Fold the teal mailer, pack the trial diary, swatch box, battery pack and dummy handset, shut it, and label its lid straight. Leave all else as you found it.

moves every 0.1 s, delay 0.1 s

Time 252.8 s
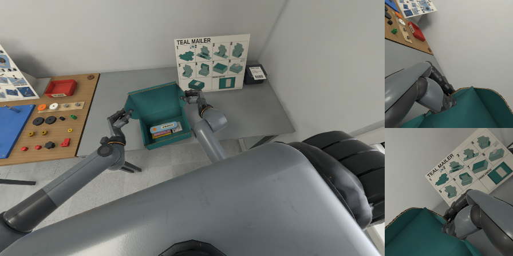C563 R488620357412527538543513589006t517534625i524558626m506557626r487551621e551618233 L427622337553497585584487447003t517468624i524449625m506448624r487450621e381586215 E480563

R485501487503493512500t500503498i500500498m500497498r500503499 L519499497504507496500t501498499i500496500m500498500r500498500
R484502489503492514500t500500498i501505498m500503498r499507500 L520500501504508495500t501501499i501486499m500492500r499491499
R482503492504492516500t500497497i501512498m500506497r498517501 L520501504505509494500t501507499i502479497m500485500r499486499
R489503497504494513500t500492499i501510500m500511497r499514501 L513501505504507496500t500510499i502478495m500483499r498482498
R496503499m500508498r499510500 Lt500505500i501487498m500488499r499490499
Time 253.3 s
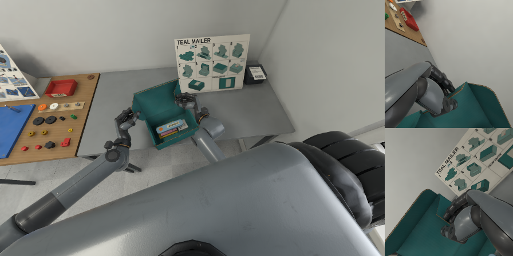C563 R481620351405505531531514594019t517529623i525565624m506565625r486560621e557617233 L436621336561487578577486437021t517473623i525436625m506436624r486438621e383590214 E480563

Rt500497501m500504498 Lt500499500i500500501m500493499
Rt500499501i500500501m500503500 Li499506502m500497500r500501501
Rm500502501 Lm500501501
Rm500501501 Li499505500m500505501
Rm500500502 Li500504500m500506501r500501500
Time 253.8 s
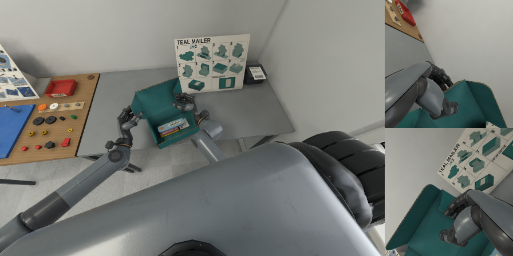C563 R480620350404499528528514595032t517523624i526570625m506573623r485570621e558617234 L437622336563486576575485435035t517477623i526427624m506424623r485429621e384591215 E480563

Rm500499502 Li500504500
hold
Rm500499501
Li500502500m500501500
L501500500500498500500t500497500i500501500m500505500r500505500
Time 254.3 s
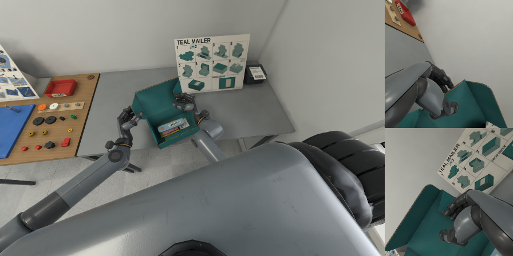C563 R480620350404499528528514595031t517523624i526570625m506571625r485570621e558617234 L437622336563486576575485435030t517477623i526431625m506429625r485429621e384591215 E480563

L500500501498493500500t500496500i500501500
L500500501497488500500i500499500m500500499r500505500
L501500501496487501500t500497500i500499500m500499500r500505500
Rm500499500 L501500501496487501500t499497500r500502500
L500500501496487501500t499497500r500500499
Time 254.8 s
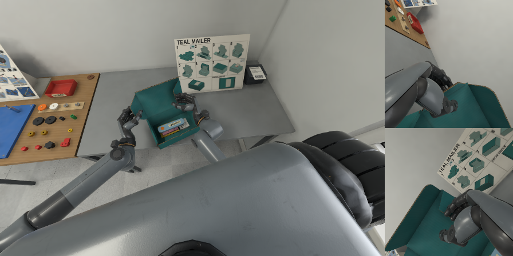C563 R480620350404499528528514595031t517523624i526570625m506571625r485570621e558617234 L436622337552489585583484447026t517473623i526430625m506431624r486435621e386594215 E480563

L501501500496486500500t500497500r500499500
L501501501496486500500t500497500
L500501501497487501500t500497500
L500500502497487501500t500497500
Rm500501500 L500501501497489500500t500497500
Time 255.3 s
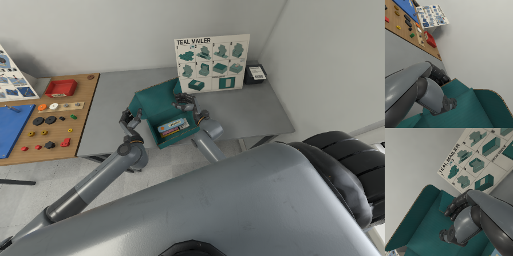C563 R480620350404499528528514595030t517523624i526570625m506569625r485570621e558617234 L435622337529496596594482471021t517468623i526430625m506431625r486434621e392602218 E480563

Lt500497500
L500500500t500497500
Rm500501500 Lt500497500
L500499500500500500500t500497500
Rm500501500 Lt500497500
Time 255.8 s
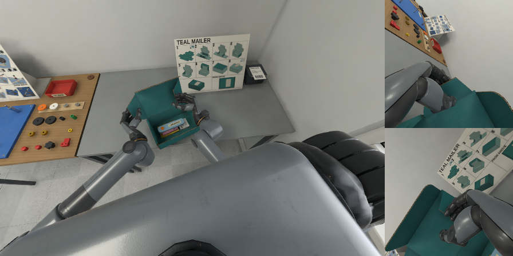C563 R480620350404499528528514595030t517523624i526570625m506570624r485570621e558617234 L435623338520499598596481481017t517464623i526430625m506431625r486434621e396605219 E480563

Lt500497500
L500500500t500497500
Lt500497500
Li500501500m500501500r500501499
Lt501492497i499507499m500504499r500503499
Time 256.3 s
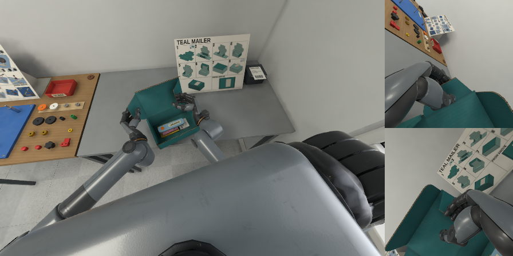C563 R480620350404499528528514595030t517523624i526570625m506570624r485570621e558617234 L435622338519499598596481481012t517459623i526430625m506431625r486434621e396605219 E480563

Lt502481491i499514496m500508497r500504499
Lt504472484i498519494m500511496r500505499
Rm500501501 Lt504477486i499516494r500504499
Lt504479488i499516494r500504499
Li499517494
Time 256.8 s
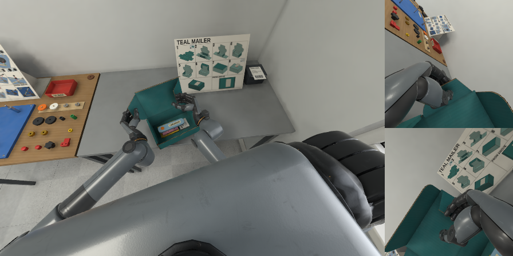C563 R480620350404499528528514595030t517523624i526570625m506570624r485570621e558617234 L435622338519499598596481481000t517450619i525436624m506437623r486437620e396605219 E480563

Lt504479488
hold
R502499501499499500500t500498500i500502500m500505501r500503500 Lr500504499
R507496505497496498500t500492500i501508500m500511500r499508500
R513494509495493495500m500512500
R516493511494492493500m500510500
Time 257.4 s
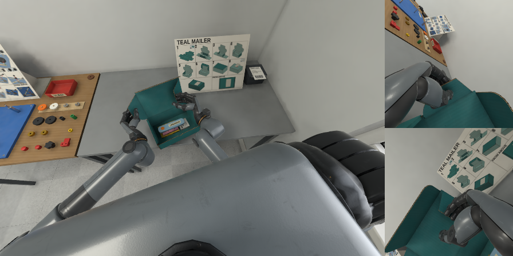C563 R481619351403501526525516595036t517521624i526573625m506574625r485574621e563618237 L435623338519499598596481481000t517450620i525436624m506437623r486438621e396605219 E480563

R516493511495492493500m500505500
R516494511496490494500
R515495511496488494500m500500499
R516497512496486494500m500498500
R516499513497484494500m500497500
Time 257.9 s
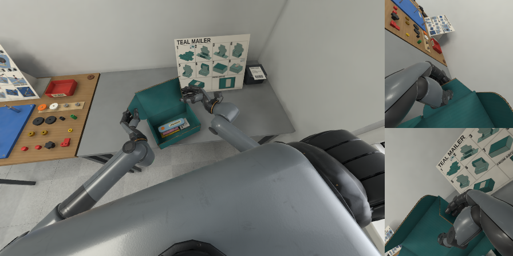C563 R489617356401514507511523597049t517515624i526578625m506583624r485578621e590610259 L435623338519499598596481481000t517450620i525436624m506437623r486438621e396605219 E480563

R514501514498484494500m500496501
R511502516499485494500m500497500
R510503516500488495500
R511503516500490496500
R512505519500491496500e491443546
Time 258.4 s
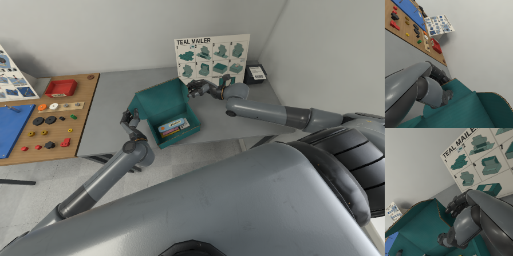C563 R495617363405523480487526596046t517515624i526578625m506578625r485578621e609576291 L435623338519499598596481481000t517450620i525436624m506437623r486438621e396605219 E480563

R515508524500493497500e485461537
R513511523500493497500
R511511523500493497500
R505509523500494498500
R495505523
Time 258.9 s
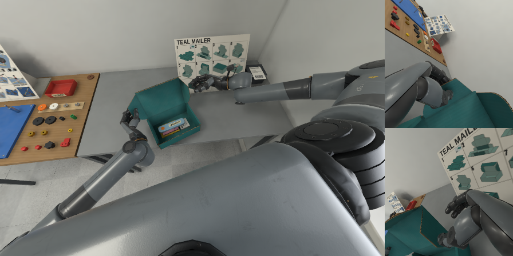C563 R502622374410528467475527593046t517515624i526578625m506578624r485578621e602556310 L435623338519499598596481481000t517450620i525436624m506437623r486438621e396605219 E480563

R487503515500499499500
R482501503
R485500496
R492499496
Lr500505498
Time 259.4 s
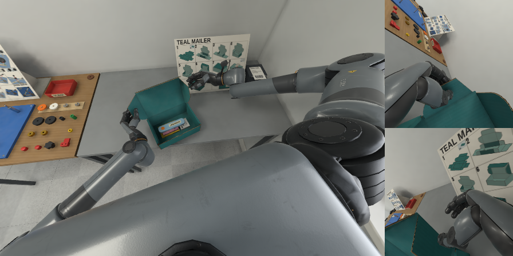C563 R496623380411529464472527592046t517515624i526578625m506578624r485578621e596559316 L435623338519499598596481481000t517450620i525436624m506437623r486438621e396605219 E480563

hold
hold
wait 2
R501500500
hold
hold
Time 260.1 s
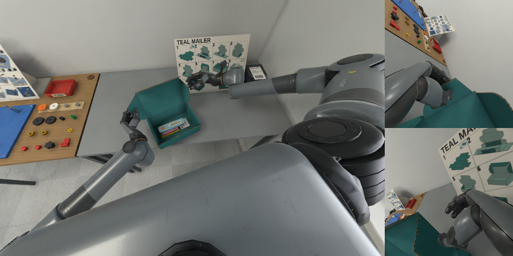C563 R496623380411529464472527592046t517515624i526578625m506578624r485578621e596559316 L435623338519499598596481481000t517450620i525436624m506437623r486438620e396605219 E480563

R499500498m500501500
R494498493501499501500t500496500i500504500m500504500r500504500 Lt505480489
R488497487502499501500
R484497485502499501500
R482498486
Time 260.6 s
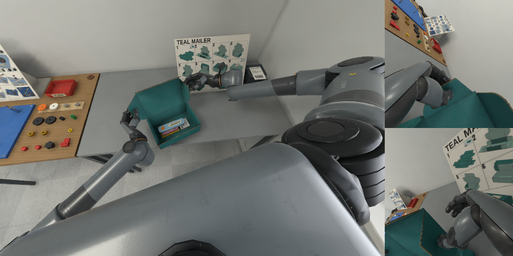C563 R492623376411529464471525592053t517512624i527582625m506582624r484582621e597560315 L435623338519499598596481481000t518450620i525436624m506437623r486438620e396605219 E480563

R480500489
R481501493
R488501496
R496500498
hold
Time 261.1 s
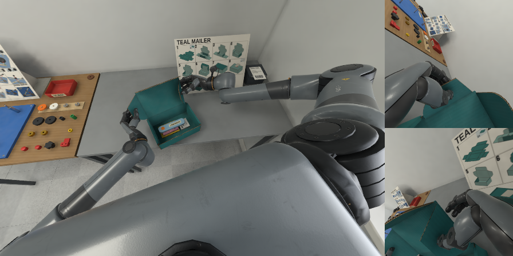C563 R484623372411529464470525592054t517512624i527582625m506582624r484582621e596564315 L435623338519499598596481481000t518450620i525436624m506437623r486439620e396605219 E480563

hold
R495500498t500504500i500497500m500497500r500497500
R490500495t500509500i499492500m500492500r501492500
R491500495t500513500i499488500m500488500r501488500
R495500497t500511500i499488500m500488500r501488500
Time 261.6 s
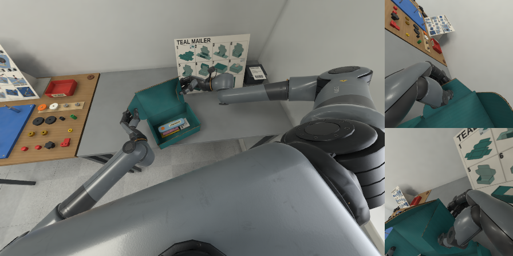C563 R482623370411529464470525592043t516517624i526577625m506577625r485577621e596566315 L435623338519499598596481481000t518450620i525436624m506437623r486439620e396605219 E480563

R497500498t501501500i500499500m500501500r500496500
R497501498t501501499i500501499m500504500
R497501498t501508498i500495498m500498499r500501500
R497500498i499493499r501494500
R497499498
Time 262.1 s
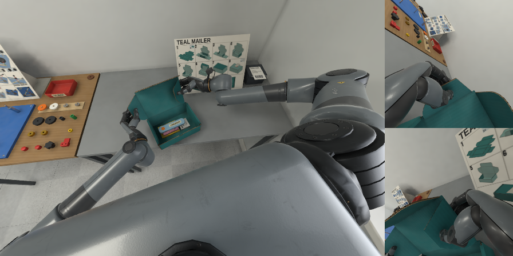C563 R480623369411529464470525592029t517525623i526570624m506571624r485570621e595567315 L435623338519499598596481481000t518450620i525436624m506437623r486439620e396605219 E480563

R497499497m500498500
R497500497t501506499i500496499r500499500
R497500497t501507499i500496499m500498500r500499500
Rt501507499i500495499r500498500
Rt501507499i500494499m500498500r500498499
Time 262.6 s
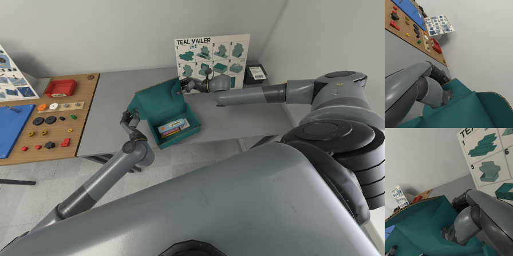C563 R479623369411529464471525592021t517530622i525567624m506567624r486565621e595569314 L435622338519499598596482481000t518450620i525436624m506437623r486439620e396605219 E480563

Rt501508499i499493499m500497500r500497499
Rt501508498i499492499
Rt501509497i499492498m500496499
Rt501509497i499492498m500496499
Rt500505499i500494499
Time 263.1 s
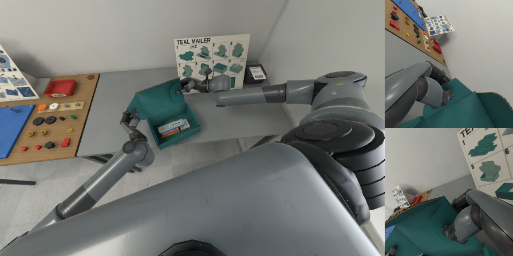C563 R479623368411529464471525592010t518536621i525562624m506563623r486563620e595569314 L435623338519499598596482481000t518450620i525436624m506437623r486439620e396605219 E480563

Rt500500501i500497500m500500501
Rt500497501i500499500r500501500
Rt500497501
hold
Rt499498501i500499500r500501501
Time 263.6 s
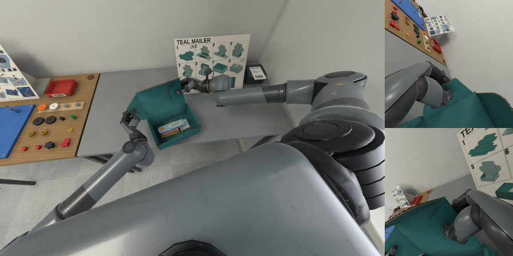C563 R479623368411529464471525592011t517534622i525561624m506562624r486563620e595569314 L435623338519499598596482481000t518450620i525436624m506437623r486439620e396605219 E480563

hold
hold
Rt500499500i500499500
Rr500499500
L504499499500498501500
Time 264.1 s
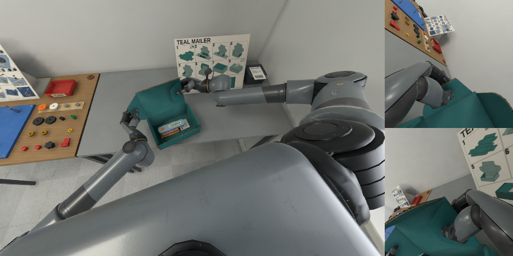C563 R479623368411529464470525592014t516531623i525562625m506562624r486564621e595569314 L435623338519499598596482481000t518450620i525436624m506437623r486439620e396605219 E480563

L510499496501494502500e511509505
L514499495500493502500
Rr500499500 L515498497500495502500
L511498499500497501500
hold
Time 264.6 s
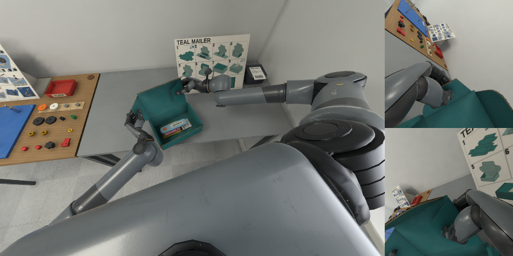C563 R479623368411529464470525592015t516530623i525562625m506562624r486563621e595569314 L440622336511499599598485489000t518450620i525436624m506437623r486439620e401610221 E480563

hold
Rr500499500 L501500500t503480490i499517494m500507498
Lt503482491i499515495m500506498r500504499
Rt501500500 L505499499500502499500t501492496i499507498m500503499r500502499
L509498498500504499500t500500499i500500499m500500499r500499500
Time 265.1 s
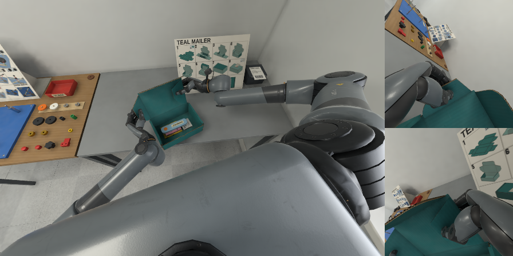C563 R479623368411529464470525592015t516530623i525562625m506562624r486562621e595569314 L441622336510499599598485490000t518450620i525436624m506437623r486438620e402610221 E480563

L512498498500505499500t500501500i500499500m500499500
Rr500499500 L513498499500507498500t500501500i500498500m500498500r500498500
L512498500499509498500t501501500i500498500m500498500r500498500
L512497501498510499500t501503500i500496500m500497500r500497500
L512497503498511498500t500519502i501489501m500490501r499493500
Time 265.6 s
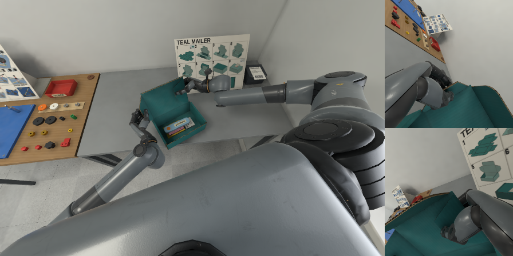C563 R479623368411529464470525592015t517530623i525562625m506562624r486561621e595569314 L447621335523500597596482478004t518453621i525433624m506433623r486434621e401609220 E480563

L510499505498511498500t499521503i501489501m500489501r499492500
L507499505499508499500t499518502i501494501m500490501r499492500
L503499502499504500500i500501500m500494500
Lt500505500i500503500
Rt500501500 Li500504500m500503500
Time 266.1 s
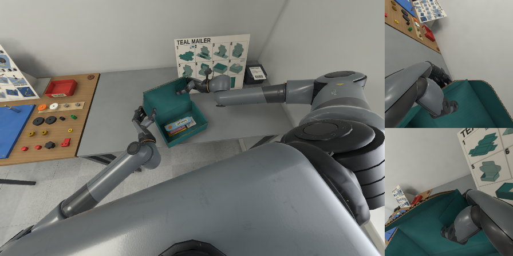C563 R479623368411529464470525592015t517530623i525561625m506562624r486561621e595569315 L451620337535502594592480466038t517475623i526423625m506420624r485423621e396606222 E480563

Li500504499m500506500r500501500
Li500505499m500507500r500502500
Lm500505500r500503500
Lm500504500r500504500
Li500502500m500503500r500504500
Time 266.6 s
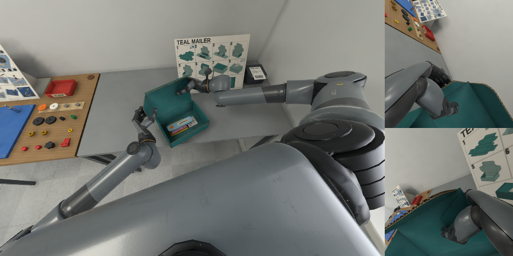C563 R479623368411529464470525592015t517530623i525561625m506562624r486561621e595569314 L451620337535502593592480466034t517477623i526427624m506426624r485425621e396606222 E480563

L501500500
L503501495501500499500
L505502491502500498500i500500501m500502500
L509501493
L513499497501501499500i500499500
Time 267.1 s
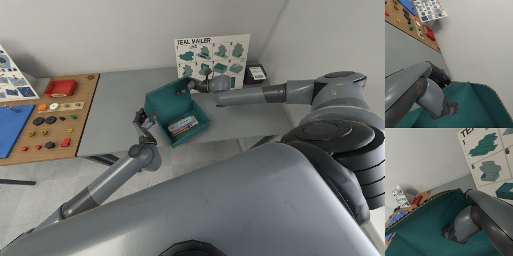C563 R479623368411529464470525592016t517529624i525561625m506562624r486561621e595569314 L453621334535500594591479465033t517477623i526427625m506428625r485428621e397606220 E480563

L515498501
L514499504500502499500
L514499507501503499500i500501500
L513500509501504499500i500502500e502502513
L513501511500504499500
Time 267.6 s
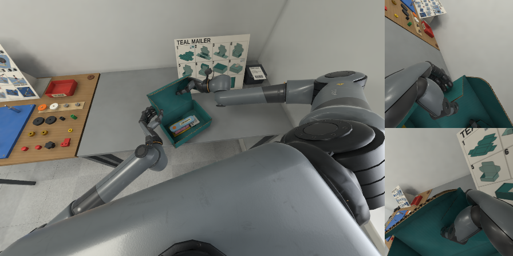C563 R479623369411529464471525592016t517530624i525561625m506562624r486561621e595569315 L459620336538498593590478463035t517478623i526427625m506426625r485428621e400609222 E480563

L511501511500504499500t500498500m500503499
L506500508t500492499i500504499m500503499
L502500503t499500500i500501500m500501500
Lt500502500m500500501
hold
